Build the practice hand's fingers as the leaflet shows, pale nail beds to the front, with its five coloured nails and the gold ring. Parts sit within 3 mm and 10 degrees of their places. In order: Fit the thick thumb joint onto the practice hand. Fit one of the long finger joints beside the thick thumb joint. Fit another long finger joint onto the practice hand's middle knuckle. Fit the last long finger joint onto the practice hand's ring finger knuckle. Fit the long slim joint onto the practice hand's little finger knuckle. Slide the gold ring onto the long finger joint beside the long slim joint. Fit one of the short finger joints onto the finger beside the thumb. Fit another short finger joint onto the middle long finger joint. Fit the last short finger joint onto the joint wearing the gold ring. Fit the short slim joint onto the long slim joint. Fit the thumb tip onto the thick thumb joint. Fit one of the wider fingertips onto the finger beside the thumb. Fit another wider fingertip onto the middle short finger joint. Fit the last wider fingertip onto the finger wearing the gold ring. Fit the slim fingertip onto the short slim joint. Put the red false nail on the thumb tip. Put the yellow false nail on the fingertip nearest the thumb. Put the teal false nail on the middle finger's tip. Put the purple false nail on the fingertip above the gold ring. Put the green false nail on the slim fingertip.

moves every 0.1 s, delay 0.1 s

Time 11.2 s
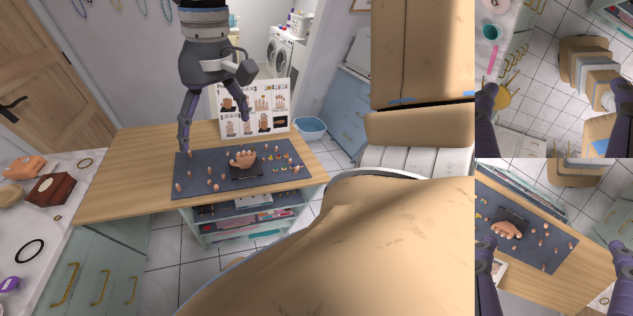C548 R489548313500600500424500435126t500426646i500573647e544480321 L395550236500600500576500565126t500575646i500426647e399482182 E460548

R516512509500502500500t500511500i500489500e516502504
R520515511499503500500t500508499i500490499e519503505
R523519513499503499500t500506500i500489500e522504505
R524522515499504499500t500505500i500489500e521507508
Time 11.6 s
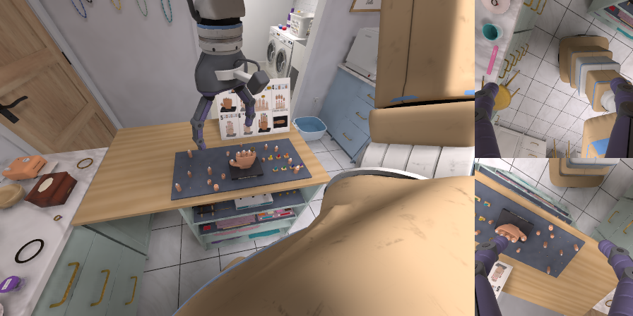C548 R496554317501600499422500437100t500441646i500557647e552481323 L395550236500600500576500565126t500575646i500426647e399482182 E460548

R525523515499504500500t500506500i500488500e520512512
R527524516499504500500t500507500i500489500
R527525516500505499500t500508500i500489500
R526524516500505499500t500508500i500488500
